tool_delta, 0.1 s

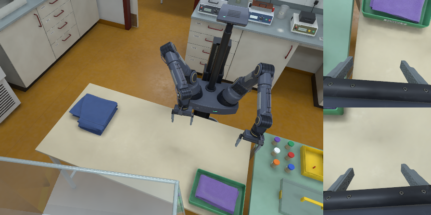R 188 1200 868, 2 98 -20, -98 7 21, 110. L 573 1200 686, -15 97 -18, -96 -10 27, 110. Base. Camera 1410, 4 77 63, 100 -5 0

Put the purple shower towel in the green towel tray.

R497505497499499500500 L491499497500499499500 B500500500
